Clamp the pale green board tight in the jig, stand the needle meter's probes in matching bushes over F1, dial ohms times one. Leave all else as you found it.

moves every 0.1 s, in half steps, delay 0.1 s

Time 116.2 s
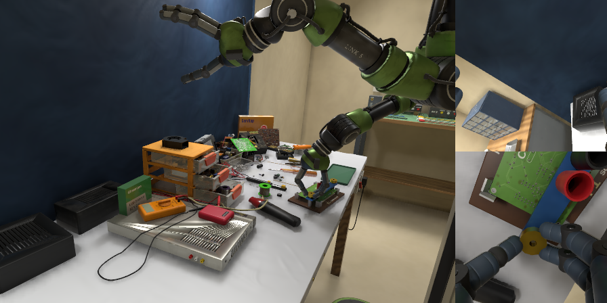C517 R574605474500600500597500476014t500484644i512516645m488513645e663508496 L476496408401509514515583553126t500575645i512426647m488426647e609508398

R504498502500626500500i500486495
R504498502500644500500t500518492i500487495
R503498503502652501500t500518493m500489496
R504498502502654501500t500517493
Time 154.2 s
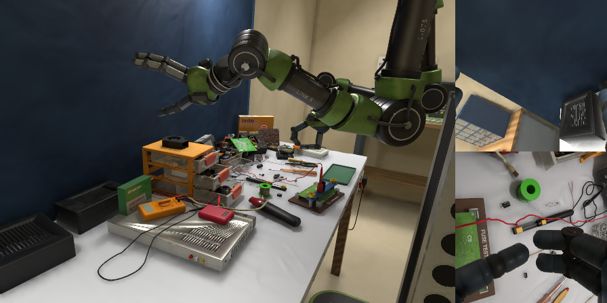C517 R565574505444583503430451551005t500489629i512511630m488511630e669526502 L459518418401509514515583553126t500575645i512426647m488426647e591529408

R444498557566424507500
R444498559565424498500
R442498558564424487500
R443498561561424477500
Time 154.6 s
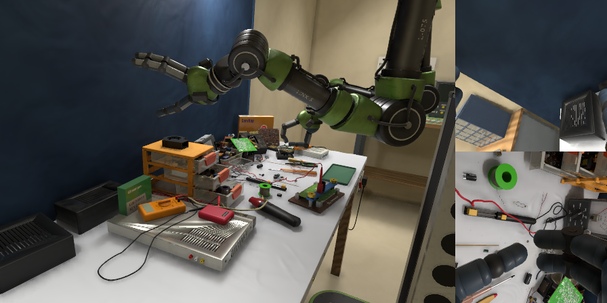C517 R556573514438578506422438499006t500488629i512511630m488511630e661528503 L459518418401509514515583553126t500575645i512426647m488426647e591529408

R442498558557422467500
R444504559549422459500
R443516557540420454500
R445532555531420450500
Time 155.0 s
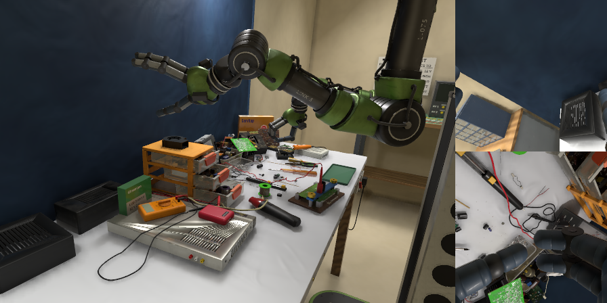C517 R547574523449586506424459450006t500488629i512511630m488511630e645529505 L459518418401509514515583553126t500575645i512426647m488426647e591529408

R445548555522418446500
R448560554514418445500
R450570553505420446500
R457568547500430452500
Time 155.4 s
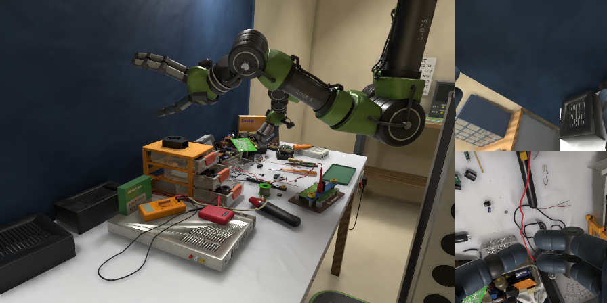C517 R538582532475597499447485417006t500488629i512511630m488511630e626527507 L459518418401509514515583553126t500575645i512426647m488426647e592529408

R468558537498444462500
R479540526497460475500
R490522513
hold
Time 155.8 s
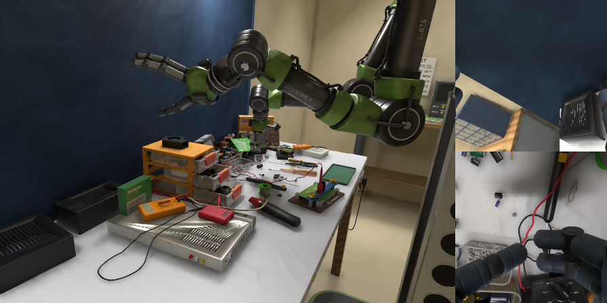C517 R533591537497600494472493404006t500488629i512511630m488511630e614524510 L459518418401509514515583553126t500575645i512426647m488426647e592529408

hold
hold
hold
R500500500500500500500
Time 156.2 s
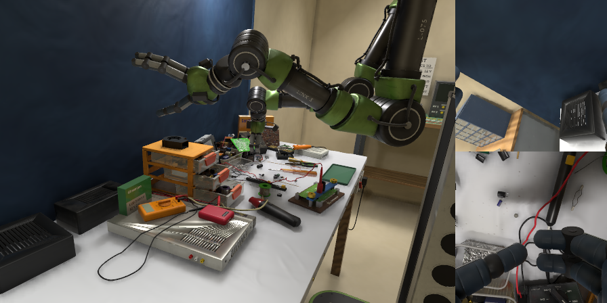C517 R533592538498600493474493404006t500488629i512511630m488511630e614524510 L459518418401509514515583553126t500575645i512426647m488426647e592529408

hold
B503502500
B512508500
B526516501
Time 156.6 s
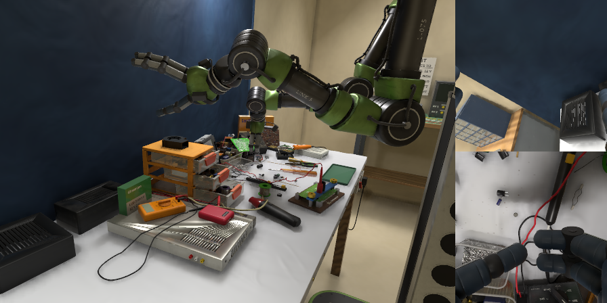C517 R531592538498600493475493404006t500488629i512511630m488511630e612524510 L458517418401508514515584553126t500575645i512426647m488426647e590529408

B538523501
B545528501
B544528501
B537523501
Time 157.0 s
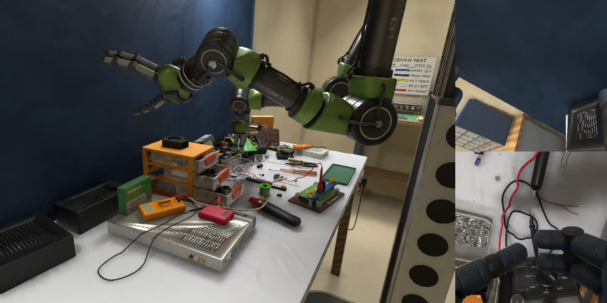C517 R513592537498600493475493403006t500488629i512511630m488511630e597524509 L440518416401509514515583553126t500575645i512426647m488426647e575529407

B524515501
hold
hold
R513494501
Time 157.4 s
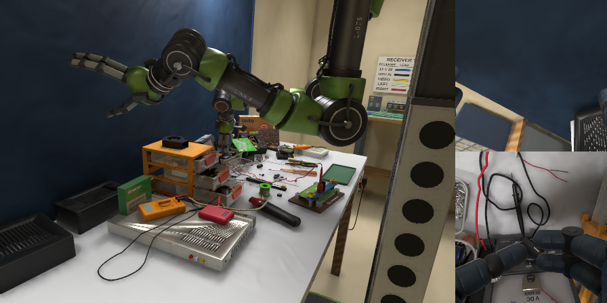C517 R503592535498600493475493403006t500488629i512511630m488511630e586524508 L430518415401509514515583553126t500575645i512426647m488426647e564529407

hold
hold
hold
hold
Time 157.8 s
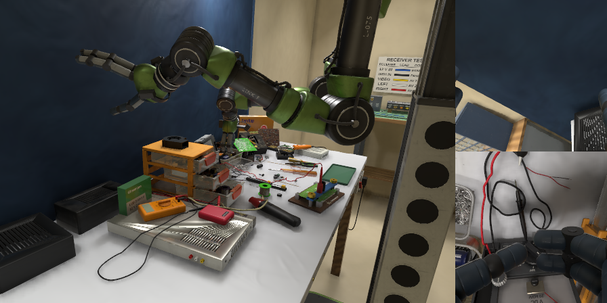C517 R504592536498600493475493403006t500488629i512511630m488511630e585524508 L430518415401509514515583553126t500575645i512426647m488426647e563529406

hold
hold
hold
hold
